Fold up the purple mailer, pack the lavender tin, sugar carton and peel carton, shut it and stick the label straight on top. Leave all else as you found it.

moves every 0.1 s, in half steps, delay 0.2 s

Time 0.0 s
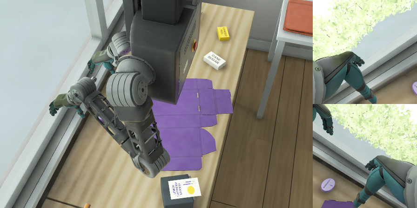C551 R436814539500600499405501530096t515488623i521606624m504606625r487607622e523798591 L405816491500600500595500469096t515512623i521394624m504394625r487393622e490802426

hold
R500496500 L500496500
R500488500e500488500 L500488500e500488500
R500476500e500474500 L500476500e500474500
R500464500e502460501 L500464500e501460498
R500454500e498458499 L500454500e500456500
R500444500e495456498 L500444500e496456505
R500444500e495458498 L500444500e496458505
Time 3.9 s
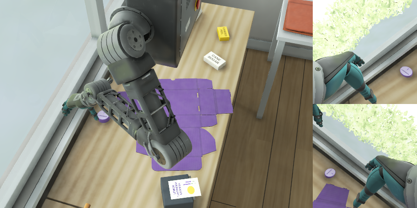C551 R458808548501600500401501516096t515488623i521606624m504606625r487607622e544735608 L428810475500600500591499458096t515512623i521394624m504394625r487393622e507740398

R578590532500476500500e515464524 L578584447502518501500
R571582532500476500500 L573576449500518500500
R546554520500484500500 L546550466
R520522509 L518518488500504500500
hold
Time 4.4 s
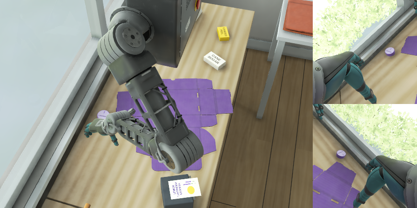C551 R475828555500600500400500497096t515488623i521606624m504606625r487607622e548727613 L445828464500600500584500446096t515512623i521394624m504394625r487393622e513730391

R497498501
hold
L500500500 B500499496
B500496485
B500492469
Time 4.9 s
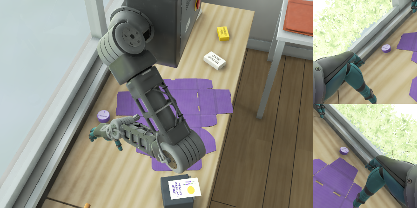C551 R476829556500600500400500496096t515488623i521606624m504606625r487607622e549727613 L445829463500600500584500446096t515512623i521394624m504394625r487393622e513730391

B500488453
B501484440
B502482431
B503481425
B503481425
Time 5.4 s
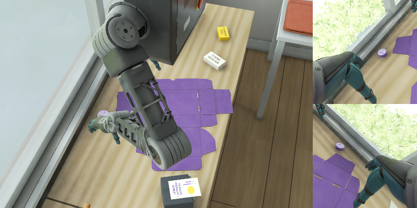C551 R488829566500600500401500513096t515488623i521606624m504606625r487607622e569727610 L443829479500600500574500432096t515512623i521394624m504394625r487393622e497730397

B504482429
B505484438
B504488450
B503492465
B502496482
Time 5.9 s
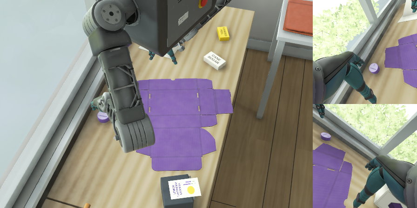C551 R504829576500600500406500534096t515488623i521606624m504606625r487607622e595727600 L442829501500600500557500418096t515512623i521394624m504394625r487393622e475730410

hold
hold
hold
hold
hold
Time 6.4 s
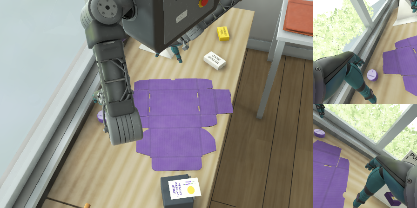C551 R508829577500600500408500539096t515488623i521606624m504606625r487607622e598727598 L442829506500600500553500415096t515512623i521394624m504394625r487393622e472730412

hold
Lm500503500
Li498500500m500520498r500513502
Li496500500m500547483r500540494
Li495500500m502555459r502561468
Lm503538455r503550450
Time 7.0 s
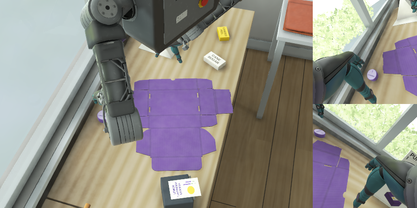C551 R508829577500600500408500539096t515488623i521606624m504606625r487607622e598727598 L442829506500600500553500415084t515512623i518394624m504431615r487424620e472730412

Li498500500m502514469r503522454
hold
Lm500500496r500500492
Lr500500498
Rm500497500
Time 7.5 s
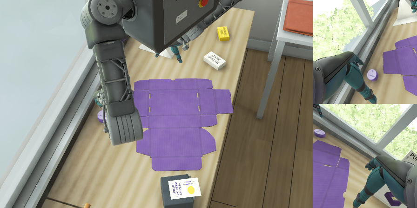C551 R508829577500600500408500539096t515488623i521606624m504606625r487607622e598727598 L442829506500600500553500415072t515512623i515394624m506456575r490460567e472730412

Ri498500500m500480498r500487501 Lr500500499
Ri496500500m500453483r500460494
Ri495500500m502445459r502440468
Rm503462455r503451451
Ri498500500m502486469r503477454
hold
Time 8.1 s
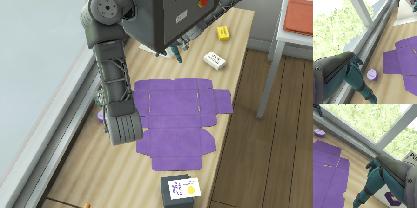C551 R508829577500600500408500539075t515488623i517605624m505550596r488551602e598727598 L442829506500600500553500415072t515512623i515394624m506456575r490460566e472730412

Rm500500496r500500492
R501500498t500502501i500498501r500500498
R520510476492490494500t500512501i500489501
R547522444482474487500i500488501
R566528420474464484500t500513501i500488498
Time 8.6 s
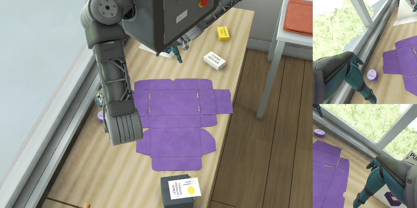C551 R508829577500600499408500538070t515489623i515604624m506544575r490540567e598726598 L442829506500600500553500415072t515512623i515394624m506456575r490460566e472730412

R573522410471460487500i500488488
R571512409469462495500t500503497i501486483
R566502416471464502500t500506493i501489486
R558494423473470507500t501510485i501491494
R548488432475474511500t500510484i500497498
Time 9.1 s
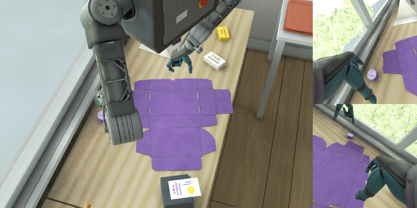C551 R525834555512597479401514506042t515505624i516579611m506544575r490540567e599722604 L442829506500600500553500415072t515512623i515394624m506456575r490460566e472730412

R541482442478482514500t500510489i500497500
R536480455483486519500t499501501i500496499r500500499
R531480466488492523500t499497502i500499500
R525482478494498524500t500503498i500498500
R526484492501502522500t501512494i501492497m500500497r500501498
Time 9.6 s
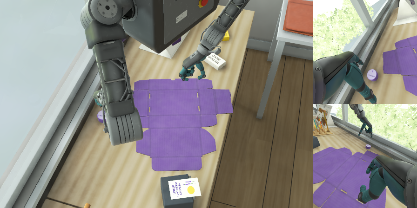C551 R536829539503593463401498486027t515516610i517571607m506544575r490540566e606717597 L442829506500600500553500415072t515512623i515394624m506456575r490460566e472730412

R524488506509506519500t502519492i503485494r500500497
R524492515514510517500t501501500i500503501m500500501r500500501
R523498521515510511500t500495502m500500502e524476427
R522500523516510509500i498510503e513480471
R516500527516508507500e506484507
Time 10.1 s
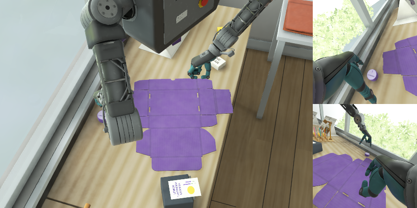C551 R542826540487594468402484491013t517527605i518566606m506544573r490540565e617710573 L442829506500600500553500415072t515512623i515394624m506456575r490460566e472730412

R520502524518508504500e503486523
R524504524517508501500e499488532
R525506527518508499500e499490532
R525506528518508499500e499490528
R530508535523508497500e499490528
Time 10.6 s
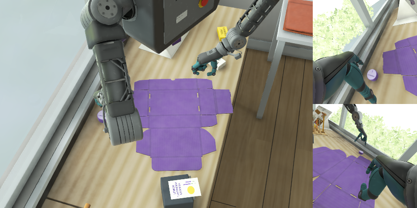C551 R548827548482597484402481496021t516522607i517572607m506544574r490540566e617706579 L442829506500600500553500415072t515512623i515394624m506456575r490460566e472730412

R543508546530510492500e498486530
R552514550534510489500e496490529
R539538535524508491500e487520518
R517566516e480550500
R500584504e475570482
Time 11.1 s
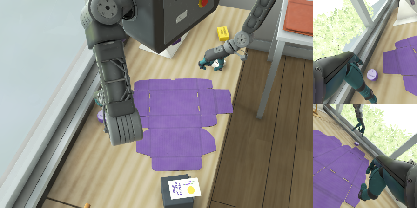C551 R557829558487599506401487499021t516522607i517572607m506544574r490540566e616706586 L442829506500600500553500415072t515512623i515394624m506456575r490460566e472730412

R499582502e473568477
R500556500e481546485
hold
hold
hold
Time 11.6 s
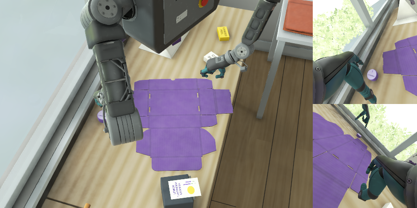C551 R558847559487599508401487500021t516522607i517572607m506544574r490540566e611719582 L442829506500600500553500415072t515512623i515394624m506456575r490460566e472730412

R499500502
hold
hold
L498500504502502501500
L495498511505504504500
L490494522509508510500
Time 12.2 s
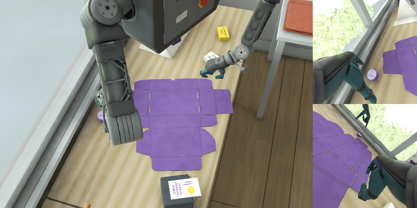C551 R558846559488599508401488500021t516522607i517572607m506544574r490540566e611719582 L442829506500600501553500415072t515512623i515394624m506456575r490460566e472730412

L488490536513514515500e496510509
L486486551520520520500e488514512
L486482562525526522500e485518513
L495478570526532525500e490522517
L508476576528540526500e488524521
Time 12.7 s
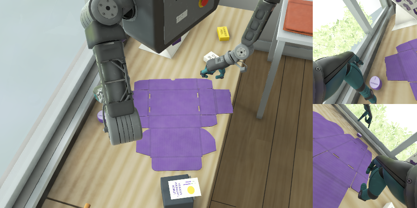C551 R558846559488599508401488500021t516522607i517572607m506544574r490540566e611719582 L439827515489599512542516411072t515512623i515394624m506456574r490460566e471733414

L521474580530550526500
L536478577530558526500e482528525
L552484569526564525500e483530528
L571494556521570522500e482530531
L582504541515576520500e479528532
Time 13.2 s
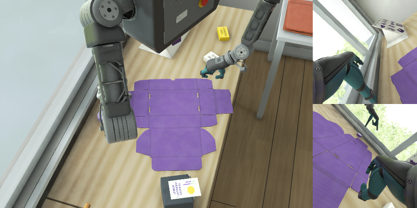C551 R558847559488599508401488500021t516522607i517572607m506544574r490540566e611719582 L443820535479588543497544410072t515512623i515394624m506456574r490460566e467740420

L587518521509580519500e476528533
L586532499499580517500e474526534
L578546478491580516500e474524534
L563554458483578514500e474524534
L546560446476574514500e474522534
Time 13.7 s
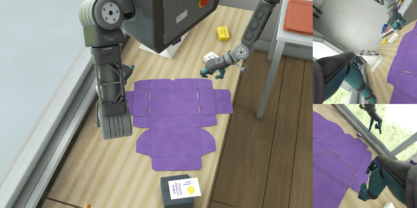C551 R558846559488599508401488500021t516522607i517572607m506544574r490540566e611718582 L464824542500582558436544437072t515512623i515394624m506456574r490460566e461747428

L529560436471566516500e475520532
L510556432469558515500e478516530
L498548431467552514500e480514526
L487540437469544515500e482512525
L482532446472536514500e484510521
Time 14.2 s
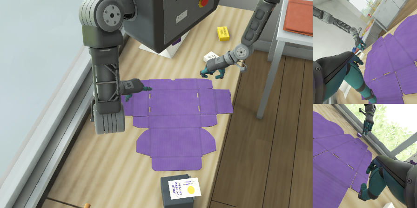C551 R558847559488599508401488500021t516522607i517572607m506544574r490540566e611719582 L473839526516593534406525478072t515512623i515394624m506456574r490460566e456751436

L480524456477526512500e488508517
L483514468482518507500e490506513
L489508480489512506500e494502508
L495504491
hold
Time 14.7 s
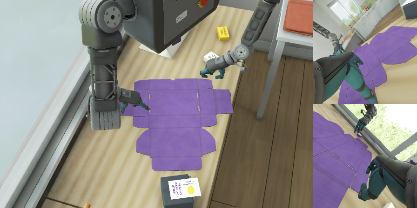C551 R558846559488599508401488500021t516522607i517572607m506544574r490540566e611718582 L469846513513599510401513499072t515512623i515394624m506456574r490460566e453753440

hold
R500500500
hold
Lt500491502i500509502
Lt500488502i500511502
Lt500487501i500513500
Lt500491498i500511494
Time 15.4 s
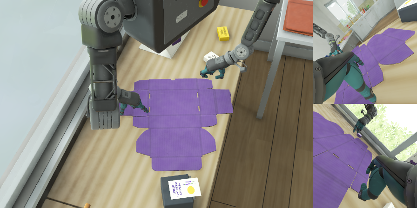C551 R558847559488599508401488500021t516522607i517572607m506544574r490540566e611719582 L469846513512599509401512500060t515505625i515403626m506456574r490460566e453753440

Lt500491492i500511488
Lt500489485i501511483
Lt501490484i501510488
Lt501489489i501509494
Lt500495495i500503499
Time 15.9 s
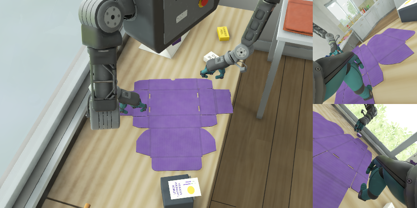C551 R558847559488599508401488500021t516522607i517572607m506544574r490540566e611719582 L469846513512599509401512500032t516486611i516423609m506456574r490460566e453753440

Li500503500
Lt500499500i500501500
Lt500495499i501505498m500500498r500500498
Lt500499500i500501500m500501500r499500500
Lt500497499i500504499m500500499r500500499
R500508500 L500508500t501500500i500498501m500500501r500500501
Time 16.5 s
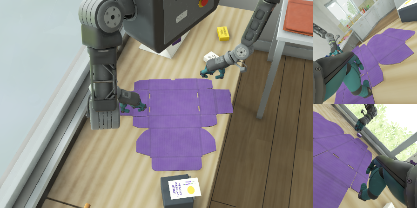C551 R558847559488599508401488500021t516522607i517572607m506544574r490540566e611719582 L469846513512599509401512500020t516478606i517430606m506456573r490460565e453753440

R502526501 L500526500
R502540501 L501540503t500501501
R502548501 L501548503
R500548500 L502548505
R500550500 L502550501
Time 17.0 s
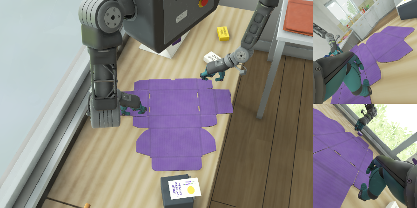C551 R558853559487599508401487499021t516522607i517572607m506544574r490540566e607724580 L469853513512599509401512500021t517478606i517428607m506456574r490460566e453755444

R502542501 L501542503500500500500
R502524501 L500524500
R501506498501500498500
R500500500
hold
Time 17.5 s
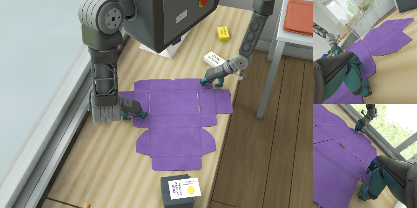C551 R558861559488599508401488499021t516522607i517572607m506544574r490540566e603731578 L469861514512599509401512500021t517478607i517428607m506456574r490460566e453757450

hold
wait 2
R500504500 L500504500
R498506499500502500500 L502506501
R499508497 L502508501
R499508497 L501508498
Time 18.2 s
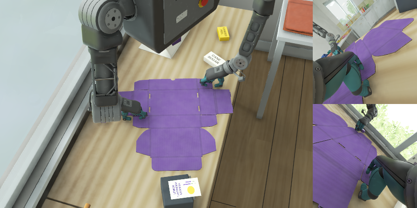C551 R558862559488599509401488499021t516522607i517572607m506544574r490540566e603731578 L469862513512599509401512500021t517478607i517428607m506456574r490460566e453757450

R499508497t501499500 L499508497
hold
L501506498
Rt502498502
Lt501501502
Rt502498503
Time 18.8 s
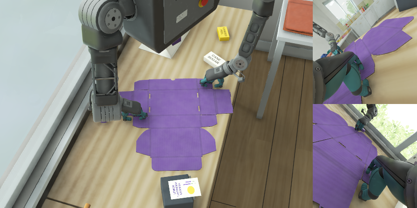C551 R558863559489599509401489500021t516522605i517572607m506544574r490540566e602732577 L469862514511599509401511500020t517477605i517428607m506456574r490460566e453757450

Ri500501501 Li499500500
R492502488 L507502503499500497500t500502502
R485498476501500503500t503498503 L514498508
R483498475500498504500t503498503 L515498505499498497500t500502502
R490498489501496503500 L510498493501496498500t500501502
R490500502499492502500 L510500478501490498500
R488502503499486502500 L513502462501486498500
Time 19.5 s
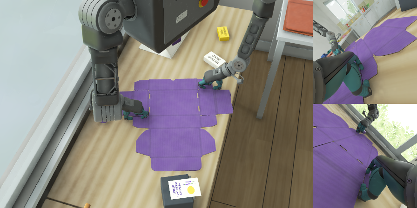C551 R556862556488599509401488498023t517520608i517572608m506544574r490540566e603732576 L471862514512599509401512499022t517479607i517428607m506456574r490460566e454757450

R482502507500480500500t501501500 L517502448498480499500t500499500
R474502510502476501500 L519502438498476499500t501499500
R466502511501474503500t500502499 L525502430500472500500
R464502508499470502500t499503499 L531502426500470500500
R462502507500468500500i500499500 L536500424500466500500t501498499
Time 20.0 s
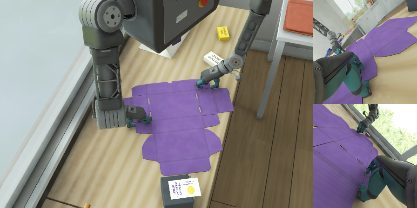C551 R551862557486599507403487481024t519519608i517572608m506544574r490540566e601732582 L475862502511599510403512481022t516479607i517428607m506456574r490460566e459752438

R458500505500466500500t499504499 L539500423500466500500e552460442
R455500502500466500500 L542500427500466500500t501498499
R455500502500466500500t499503499 L543500434503466499500
R455498497498470499500 L544500441503470499500t501497499
R460498495498472499500 L539500447500472500500t500497499
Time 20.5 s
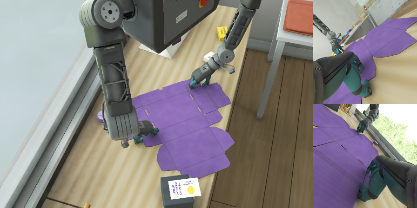C551 R539862558484599502413487452022t516521607i517572608m506544574r490540566e594734593 L486862482507599513414513451022t518479607i517428607m506456574r490460566e471742424

R467500496500476500500 L534500458500476500500
R471500496500480500500t501502499 L529500465500480500500t499498499
R478500495500486500500 L520500474499486502500
R484498497500492500500 L514500484500492500500
R492484494t501501500 L507500494500496500500
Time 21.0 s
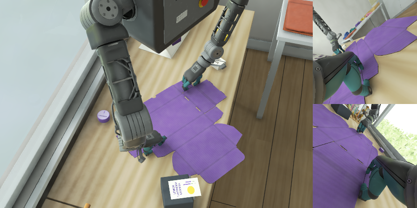C551 R532862557484599500423487437020t516523606i517572608m506544574r490540566e586736601 L493862473504599514423512437021t517478606i517428607m506456574r490460566e479736419

R491464490498498499500 L503500497500498500500
R486456463 L507498485t499499500
R474462431 L512496473
R467472398 L513496471
R466484390t501501499
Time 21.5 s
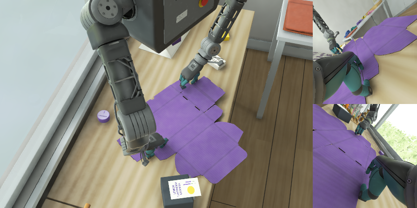C551 R528854548484599498424487436020t517523606i517572608m506544574r490540566e589734601 L495861469504599514424513436021t517478606i517428607m506456574r490460566e481734418

R472500396503500499500t500499500 Lt500501500
R474516396
R482530413501500498500
R487538441501500498500
R492538474
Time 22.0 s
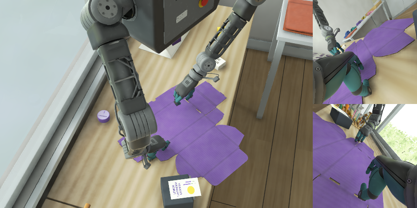C551 R522856523485599499424488436021t517522606i517572608m506544574r490540566e592741578 L495861467504599514424512436021t516478606i517428607m506456574r490460566e481733417

R496532489
R500524500
R502516501
R500512500t500499501
hold
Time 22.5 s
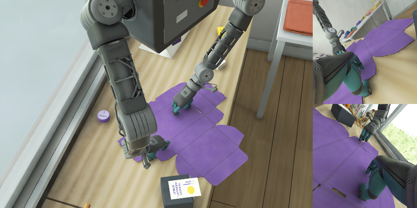C551 R521862521486599500424489436020t516523604i517572608m506544574r490540566e587746574 L495861468504599514424512436021t516478606i517428607m506456574r490460566e481733418

R498510499t501498503
hold
Rt501497504
hold
hold
Rt501496505 L497498497
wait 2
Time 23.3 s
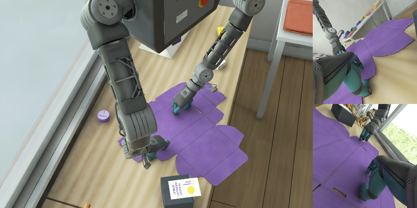C551 R521862521487599500424490436020t516523605i517572608m506544574r490540566e587746574 L495861468504599514424513436021t516478606i517428607m506456574r490460566e481733417

Rt501496505
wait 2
L502502496
L511506490
L516510488501502503500
L517508497
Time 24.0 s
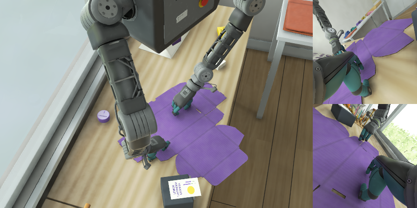C551 R521861521487599500424490436021t516522606i517572608m506544574r490540566e588745573 L497862466504599514424512436021t516478606i517428607m506456574r490460566e481733418

L511504505
Rt502497505 L506502505t501500501
L505498502
L505492502t502499501
L509482504
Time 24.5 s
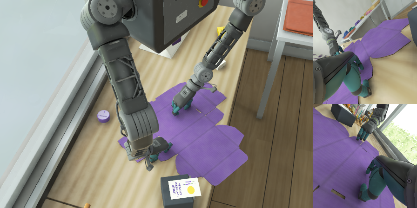C551 R521861521487599500424490436022t517521606i517572608m506544574r490540566e588745573 L498862466503599514423511437022t516479607i517428607m506456574r490460566e482733418

L510472507
L516466509
L518462513t501497499
L523458517t500496498
Rt501498504 L526460520
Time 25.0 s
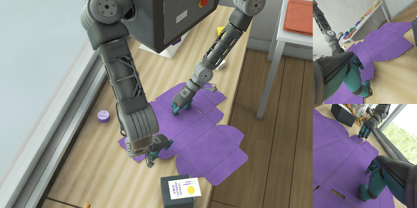C551 R521861521487599500424490436022t517521607i517572608m506544574r490540566e588745573 L499856467503599514423511437024t518481608i517428607m506456574r490460566e483729414

L524468520t499495498
L518482513t499494498
Rt502499504
hold
Rt502499503 Lt501496500
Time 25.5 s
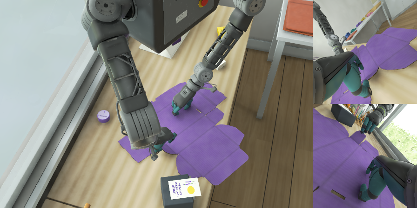C551 R521861521487599500424490436022t516521607i517572608m506544574r490540566e588745573 L502849470503599514423511437021t516479605i517428607m506456574r490460566e484724411

L503502503
Rt502500503 L490498493501500498500t501496501
L473494481500500496500
L466512474502500495500t501499501
L469536477504500495500t500502500
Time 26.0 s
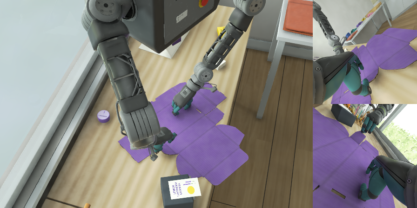C551 R521861521487599500424490436020t517523606i517572608m506544574r490540566e588745573 L501849468504599514424513437018t517475606i517428607m506456574r490460566e483724410

L477556483504498495500t500503500
L480558487504498495500
L490544493502500495500
L508522506
Rt501498504 L528506521499500502500
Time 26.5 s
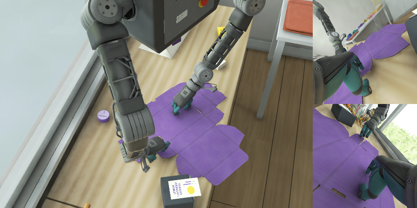C551 R521861521487599500424490436020t517523606i517572608m506544574r490540566e588745574 L495860464509598518425518437020t517477606i517428607m506456574r490460566e479733416

Rt501498503 L543498532497500503500e528498510
Rt501498503 L542478534
L532454527500500500500
Rt501497504 L531444525503500497500t500501500
L542452534504500495500
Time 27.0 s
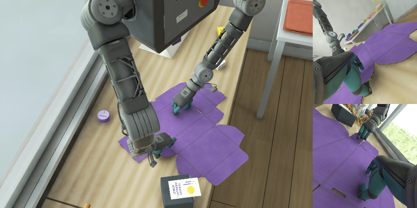C551 R521862521487599500424490436021t517522606i517572608m506544574r490540566e588746574 L504856471508598517425517437020t517478606i517428607m506456574r490460566e484731416

L550470544504500495500t499500500
L556488547504500495500
L552510545504500495500
L549528542504500495500
L540542533504500495500
